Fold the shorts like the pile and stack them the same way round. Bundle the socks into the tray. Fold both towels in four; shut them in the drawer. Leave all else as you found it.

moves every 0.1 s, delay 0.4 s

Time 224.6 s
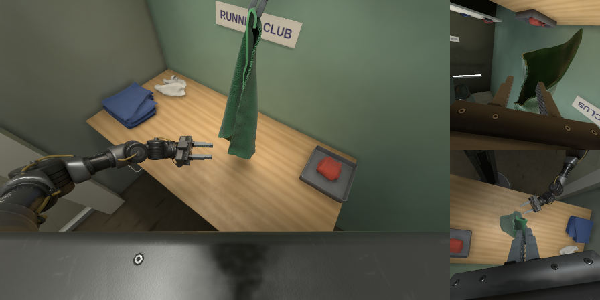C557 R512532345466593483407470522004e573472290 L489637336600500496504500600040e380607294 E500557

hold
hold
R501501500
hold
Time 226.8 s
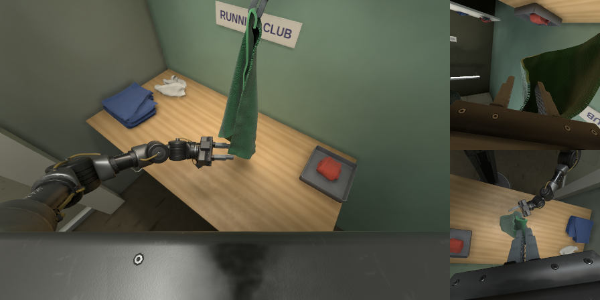C557 R512532345466593483407470522004e573472290 L508637335600500496504500600040e391612298 E500557

hold
L500500500500500500495
L500500500500500500485
hold
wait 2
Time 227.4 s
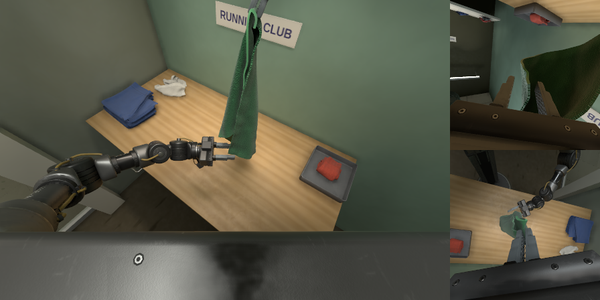C557 R512532345466593483407470522004e573472290 L508637335600500496504500600040e392612298 E500557

L500501499500500500490
hold
L500501500500500500493
L500501500
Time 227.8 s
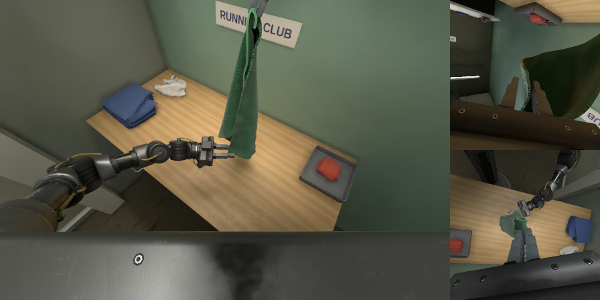C557 R512532345466593483407470522004e573472290 L508637335600500496504500600025e392612298 E500557

L500501500500500500497
hold
hold
hold
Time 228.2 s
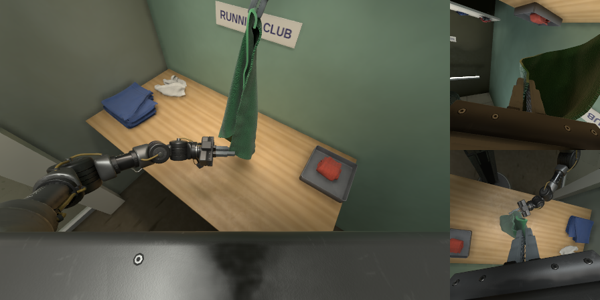C557 R512532345466593483407470522004e573472290 L508637335600500496504500600006e392612298 E500557

hold
hold
R502500499499503499500 L497499501500500502500
R505500498499507498500 L493496503500500504500
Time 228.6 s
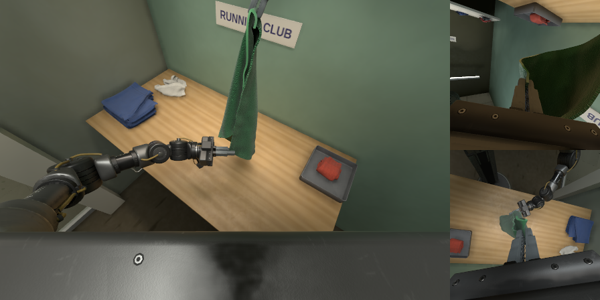C557 R512532345466593483407470522004e573472290 L508637335600500496504500600003e392612298 E500557

R508500496498512498500 L487493506501499507500
R510500496497515497500 L484492507501499509500
R512500496496517497500 L483491507500499510500
R512501497495518496500e511501499 L483491507500499510500
R511501498495518496500e511502501 L483492507500499510500
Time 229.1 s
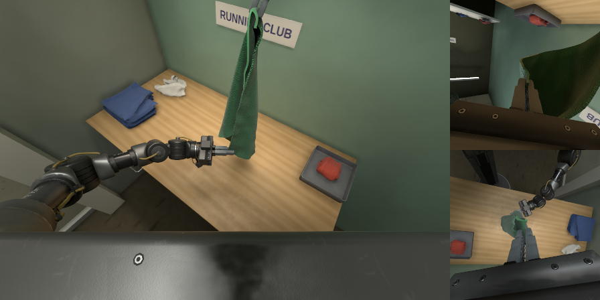C557 R514532344467593484408472529004e574472288 L507636336600503496504500600003e389609299 E500557

R511501498495517496500e509502501 L484493507500500509500
R511501499496518496500e508502499 L484493506500500509500
R510501498496518497500e508503500 L485493505500499510500
R509500498496517497500e507503502 L486494504500499510500
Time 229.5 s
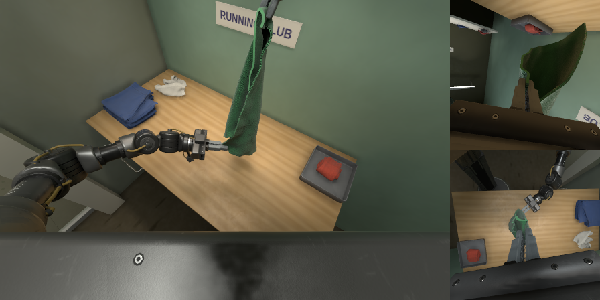C557 R518532343467593487417478551004e579472287 L500632339599517498502500600003e382601301 E500557

R509500498495517497500e505502503 L487494504500499510500
R509501500495517496500e504502502 L488495504500500509500
R509502500495518496500e504501500 L488495504500500507500
R508503500496518497500e505501500 L489496503500500506500
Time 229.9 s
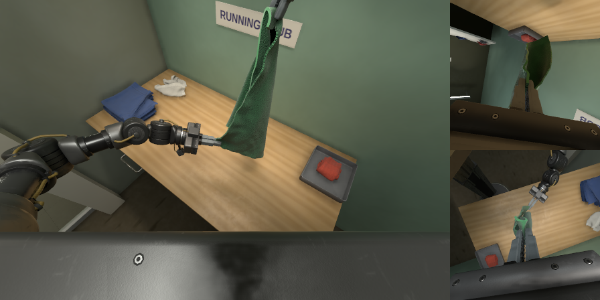C557 R522532343468594489432485571004e582473287 L493629342595530499501500600003e378592303 E500557

R508504500496518497500e506502500 L489496502500500505500
R508505500495518497500e505503501 L489495501500500505500
R509507501495517497500 L490496501500500505500
R509508501495517497500 L490497501500500505500
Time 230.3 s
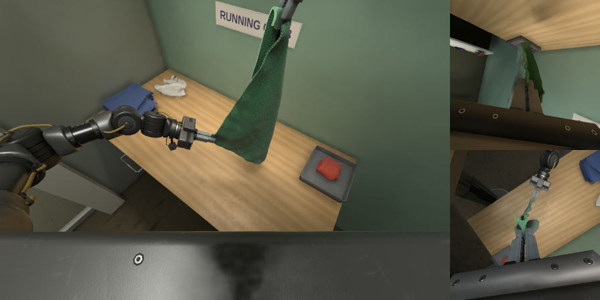C557 R526533342470595490450493587004e584474288 L488627343591541500500500600003e375586304 E500557

R508509502496518497500 L490497501500500505500
R508509501496518497500 L490497501500500506500
R507509501496518497500 L491497501500500506500
R507509501495517498500 L491497500500500505500
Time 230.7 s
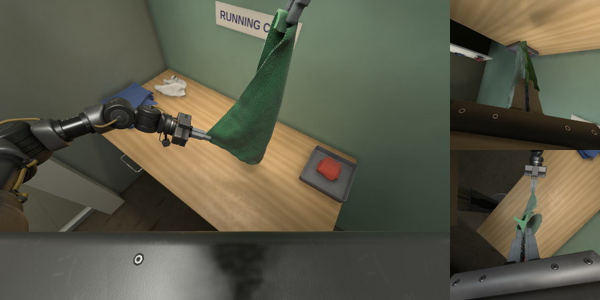C557 R529535343471595491473500596004e586475289 L484625344588547500500500600003e373582305 E500557

R507510501495518498500 L491497500500500505500
R507511501495517497500 L491497500500500505500e497487502
R507510501495518497500 L491497501500500505500e498486503
R507510502496518497500 L491496501500500505500
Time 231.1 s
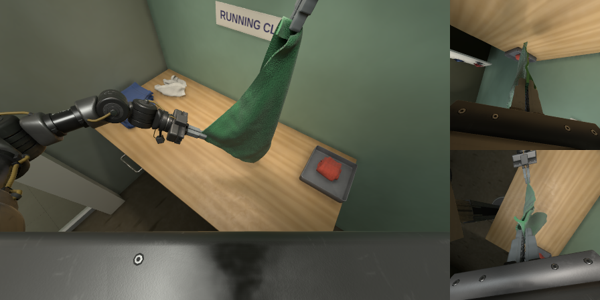C557 R532538343473596493498507600004e588477291 L480623344584554500500500600003e372577306 E500557

R507510501496518497500 L491496501500500505500
R507509501496517497500 L492496500500500506500
R507509501496518498500 L492496500500500506500
R507509501496518498500 L492495501500500505500
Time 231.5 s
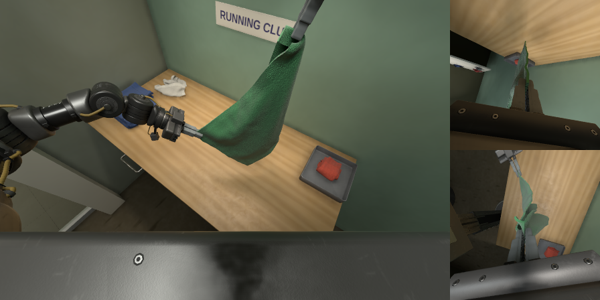C557 R535542344474596493523514596004e591479293 L476622345581559500500500600003e371572306 E500557

R507510501496518498500 L491496501500500505500
R506509501497518498500 L491495501500500505500
R506509501497518497500 L491495501500500505500
R506510501496518497500 L492494501500500505500
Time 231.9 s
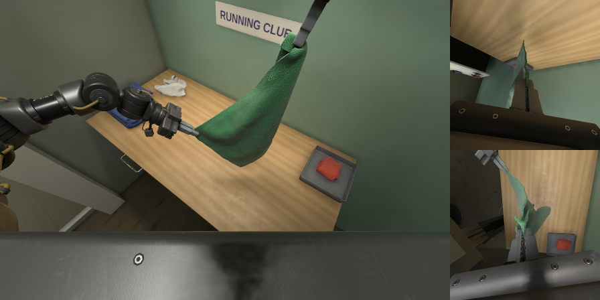C557 R538546345476597493546517587004e593482295 L473620345576565500500500600003e370568307 E500557

R506510501496517498500 L492495501500500506500
R506510501497517498500 L492495501500500506500
R506510501497518498500e504502500 L493494501500500505500
R506510501497519498500 L493494501500500505500
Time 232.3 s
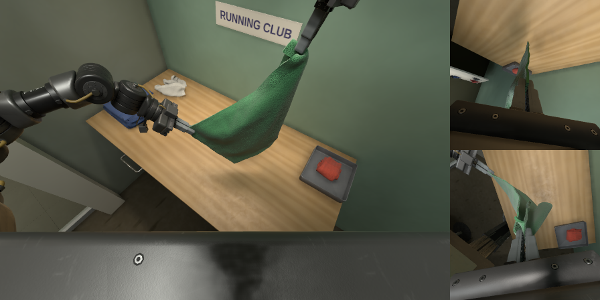C557 R540549345478597494567519572004e595484296 L469617345571570500500500600003e370564308 E500557

R505510500497518498500 L492494501500500505500
R505510500497518497500 L492493501500500505500
R505510501496518497500 L493494501500500505500
R505510502496518498500 L493494501500500506500
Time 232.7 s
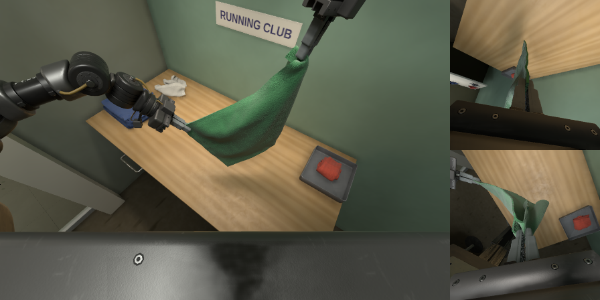C557 R543553346479598495583521552004e597486297 L466615346566575500500500600003e370560309 E500557

R505511502497518498500 L493494501500500506500
R505511501497518498500 L494494501500500505500
R504511501497518498500 L495494501499500505500
R504511500497518498500 L494493501500500505500
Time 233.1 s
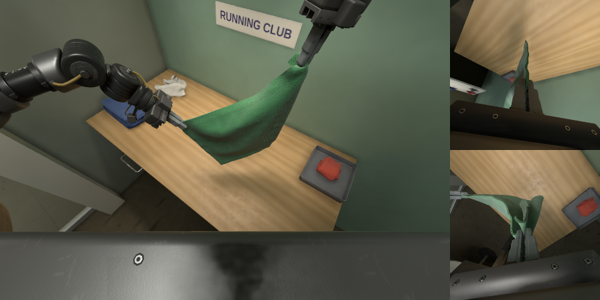C557 R545557346481598495594519528004e599488299 L463612346560580500500499600003e371555310 E500557

R503511501498518498500 L494493501500500505500
R503511501498518498500 L494494501500500505500
R503512501498518498500 L494494501500500506500
R504512501498518498500 L494493501500500506500
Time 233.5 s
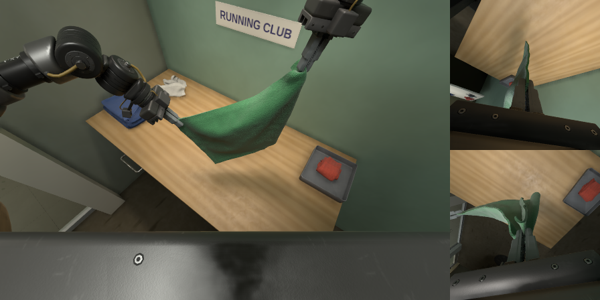C557 R547561347483598495598517503004e601492301 L460609347554584500500500600003e373551311 E500557

R504512501498518498500e502504502 L495493501500500505500
R504511501498518498500e500500500 L495492501500500505500e504484502
R503511501498518498500e499498499 L494493501500500505500e505481501
R502511501498518498500e499501501 L494492501500500505500e505480501
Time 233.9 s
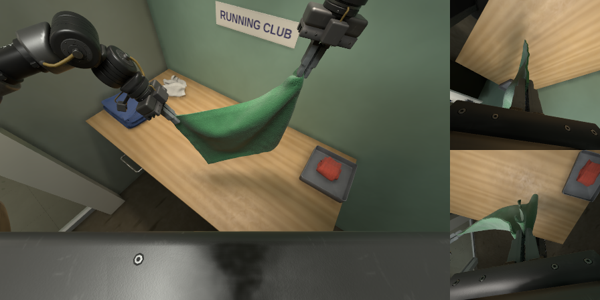C557 R548566347485599497596514478004e602495303 L458606347548588500500499600003e375547313 E500557

R502512500498518498500e501504503 L495493500500500505500e506483502
R503512501498518498500e501506505 L496493501500500505500e507483502
R503512502498519498500e501507505 L496493501500500505500e507482502
R502512502498519498500e501508505 L496493502500500505500e507482501
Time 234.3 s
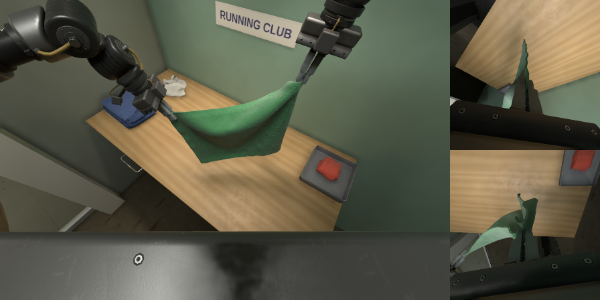C557 R549570348487599498588511454004e602495303 L455603348541591500500499600003e376540313 E500557

R501512501498518498500e500507505 L496492502500500505500e508482501
R501512501498518498500 L496493501500500505500e508483501
R501512501499518498500 L496493501500500505500e508484501
R501512501499518498500 L496494501500500505500e509484501
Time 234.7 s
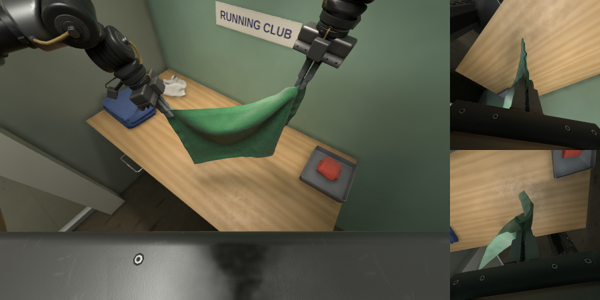C557 R550575348489599498574507433004e602498306 L454600348535594500500500600003e379533314 E500557

R501512501500518499500 L496494502500500505500e509483500
R500512501500518499500 L497494502500500505500e509483500
R500513501499519498500 L497493501500500505500e509484500
R500512502499519498500 L497493501500500505500e510484500
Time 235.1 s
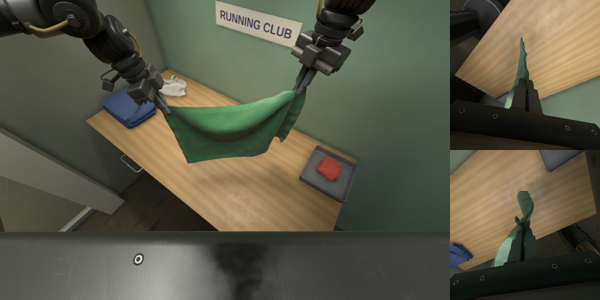C557 R551579349491600499554504416004e602500308 L452596349529596500501500600003e382526314 E500557

R500512502499518498500 L496494502500499505500e509484499
R499512502500518498500 L497494502500500504500e510484499
R499512502500518498500 L497494501500500504500e511484499
R499511501500515499500 L498495501500500504500e509486498
